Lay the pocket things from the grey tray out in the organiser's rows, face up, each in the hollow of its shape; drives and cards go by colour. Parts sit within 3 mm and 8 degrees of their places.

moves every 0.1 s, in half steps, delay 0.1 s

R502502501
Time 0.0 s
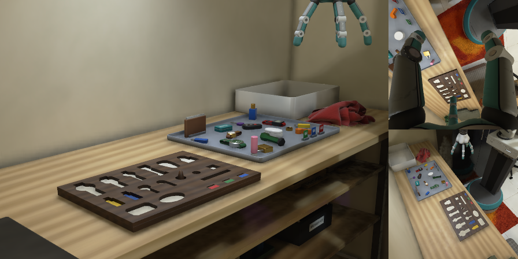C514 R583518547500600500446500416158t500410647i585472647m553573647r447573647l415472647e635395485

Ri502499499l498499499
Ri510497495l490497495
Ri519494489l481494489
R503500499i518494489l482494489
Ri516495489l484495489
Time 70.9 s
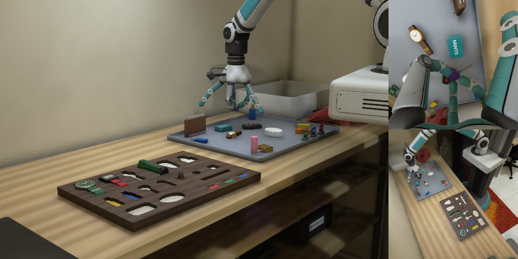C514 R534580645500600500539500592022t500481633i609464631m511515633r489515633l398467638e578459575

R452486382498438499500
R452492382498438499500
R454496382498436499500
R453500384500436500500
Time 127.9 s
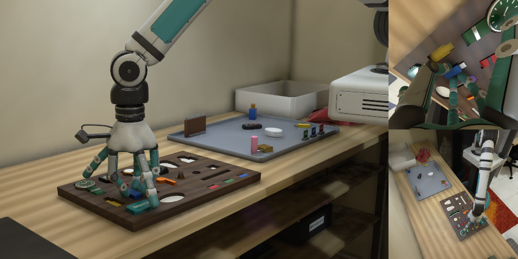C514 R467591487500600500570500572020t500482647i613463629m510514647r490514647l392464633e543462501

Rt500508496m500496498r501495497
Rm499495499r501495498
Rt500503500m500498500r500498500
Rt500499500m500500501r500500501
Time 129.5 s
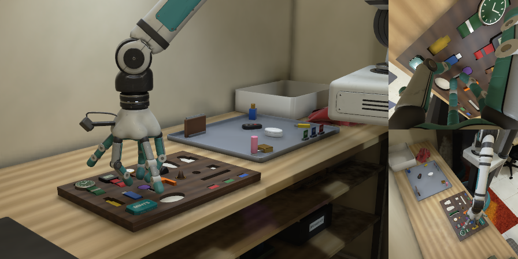C514 R471584491500600500570501572028t500479647i613463629m513518647r487518647l391465633e546457502

R575458581
R581468589
R584476592501498498500
R586484593
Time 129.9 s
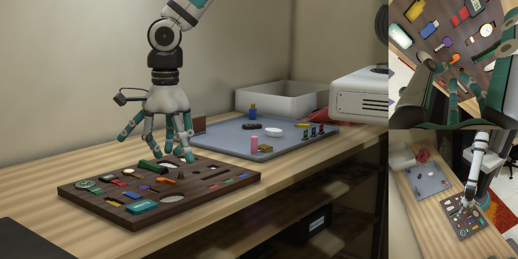C514 R486575508499600499570501572028t500479647i613463629m513518647r487518647l391465633e558443511

R586488593
R586494593
R584498592
R584502592
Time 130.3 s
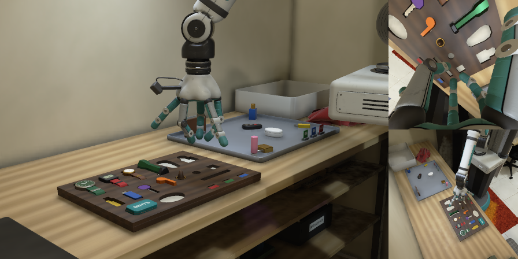C514 R505573528500600499569501572028t500479647i613463629m513518647r487518647l391465633e569435519

R583504594
R585506594
R586508593
R581510589502498501500
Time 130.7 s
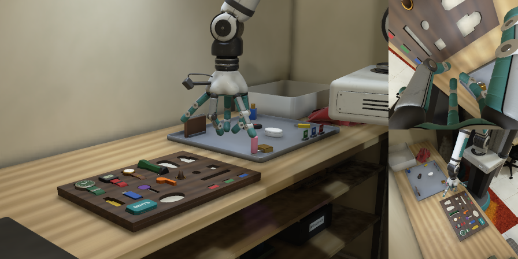C514 R523574548500600499569501572028t500479647i613463629m513518647r487518647l391465633e578431527

R576512583
R565514573
R554516559
R537518541
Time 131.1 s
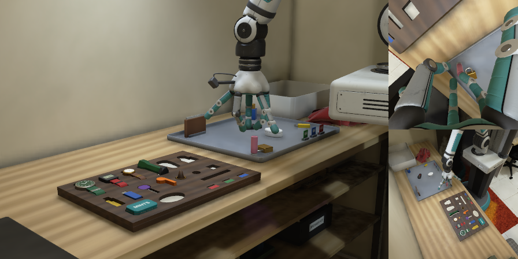C514 R538576565499600499568501573028t500479647i613463629m513518647r487518647l391465633e584429534

R522520524
R510516509
hold
hold
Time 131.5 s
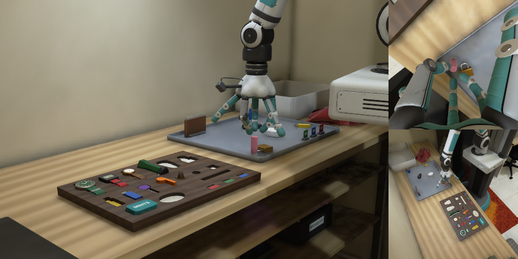C514 R542579569500600500568501573028t500479647i613463629m513518647r487518647l391465633e584431539

hold
hold
R502502501
R502508501
R504512501
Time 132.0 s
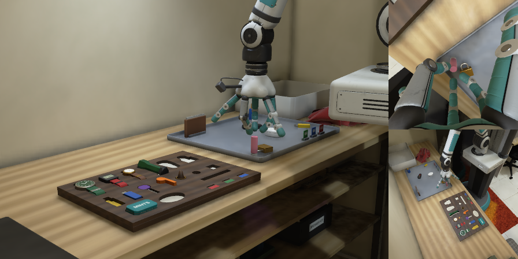C514 R542579569500600500568500573028t500479647i613463629m513518647r487518647l391465633e584431538

R502512501
R502512501
R502512501
R502512501
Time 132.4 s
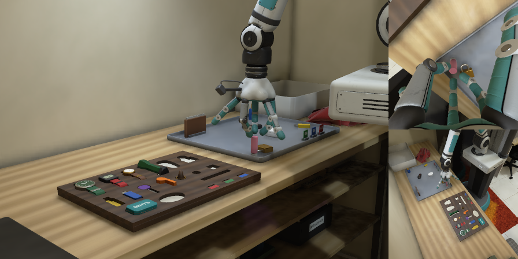C514 R542582569500600500568500573028t500479647i613463629m513518647r487518647l391465633e582432540

R502512501
R502512501
R502514501
R502514501
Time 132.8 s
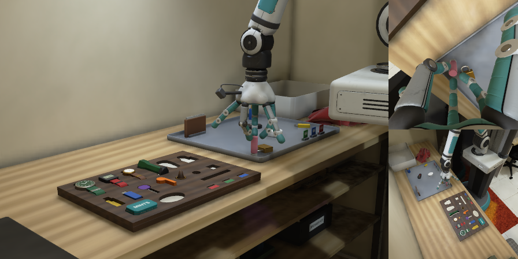C514 R542584570500600500568500573028t500479647i613463629m513518647r487518647l391465633e581433541

R502512501
R502512501
R503512499
R503510499
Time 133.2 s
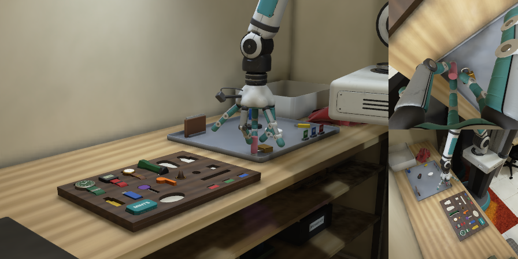C514 R542586570500600500568500573028t500479647i613463629m513518647r487518647l391465633e579434542

R502506501
hold
hold
Rt500504500m498497500r502497500
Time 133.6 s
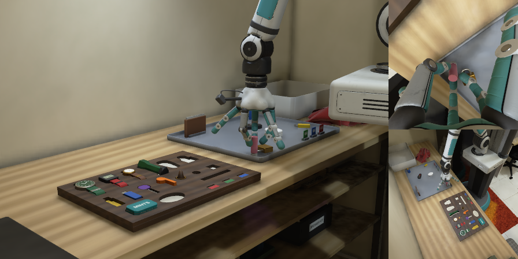C514 R542588570500600500568500573028t500479647i613463629m513518647r487518647l391465633e578435543

Rt500507500m497495500r503495500
Rm497495500r503495500
Rm497496500r503495500
Rm498497500r502497500
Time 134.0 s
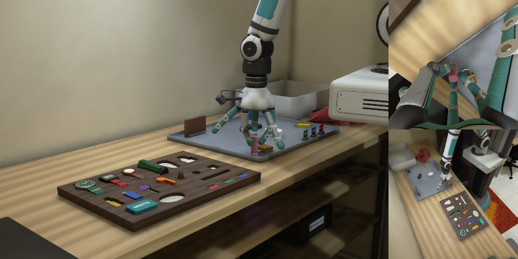C514 R542588570500600500568500573018t500484647i613463629m510514647r490514647l391465633e578435543

Rt500503499m497495499r503495499
Rt500505498m496494498r505494498
Rt500507497m495493497r506493497
Rt500508495m494493496r506494496
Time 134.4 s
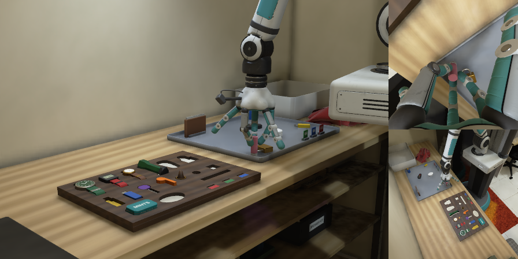C514 R542588570500600500568500573015t500484648i613463629m509512648r491512648l391465633e578435543

Rt500510494m493494495r507494495
Rt500512493m493495495r506496496
hold
hold
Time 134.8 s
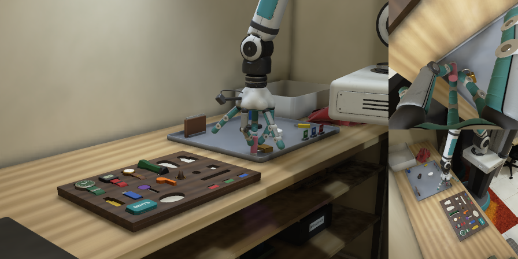C514 R542588570500600500568500573014t500485647i613463629m509512647r491512648l391465633e578435543

hold
hold
R503504499
hold
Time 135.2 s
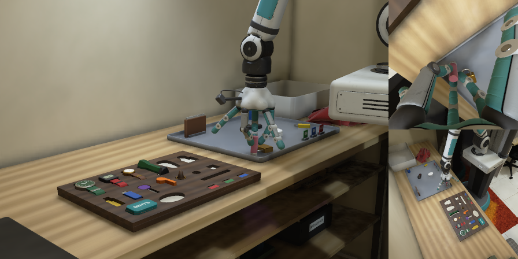C514 R542588570500600500568500573015t500486646i613463629m509513647r491513648l391465633e578435543

hold
hold
R497486495
R490468486
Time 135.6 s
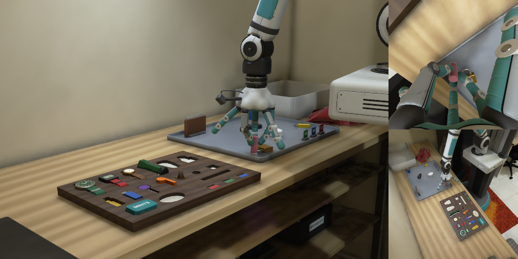C514 R542588569500600500568500573015t500486646i613463629m509513647r491513648l391465633e578435543

R470460463
R450464440500502500500
R431478419
R422490410
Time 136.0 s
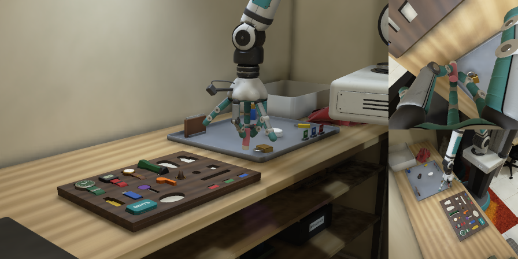C514 R533579560500600500569500572015t500486646i613463629m509513647r491513648l391465633e580431535

R419500405
R419502405498502499500
R422504410
R428508416499502502500
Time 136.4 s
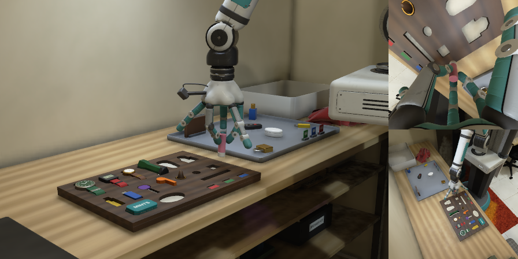C514 R515579539501600500570499572015t500486646i613463629m509513647r491513648l391465633e573433526

R441510429
R453510445
R469514465
R483516480
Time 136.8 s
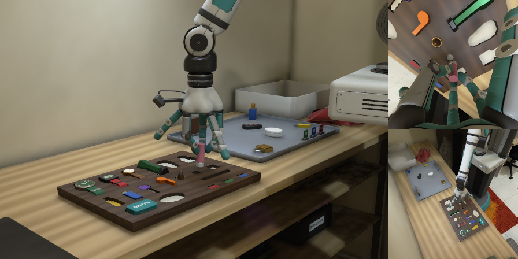C514 R503581525500600501570499571015t500486646i613463629m509513647r491513648l391465633e565438519

R494510492
hold
R502500501
hold
hold
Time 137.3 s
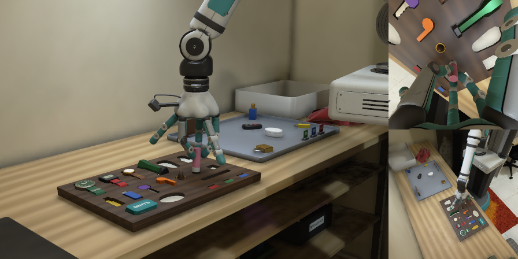C514 R501582523500600500570500571015t500486646i613463629m509513647r491513648l391465633e562439518

hold
R502500501501500498500
R503500499504500493500
R501504498504500493500
R500508500503500497500
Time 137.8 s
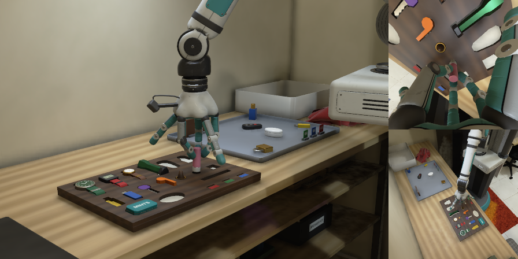C514 R501582523503600502570496571015t500486646i613463629m509513647r491513648l391465633e562440518

R502510501
R504510501
R504510501
R502512501
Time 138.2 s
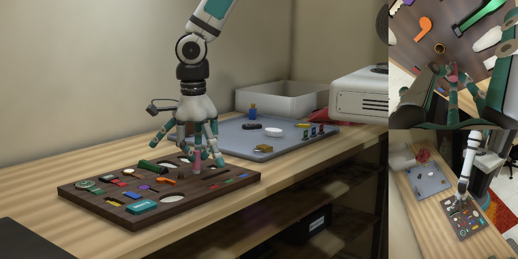C514 R501584523504600503570495571015t500486646i613463629m509513647r491513648l391465633e560441518

R502510501
hold
hold
Rt500500501m500499499r500499499l499500500
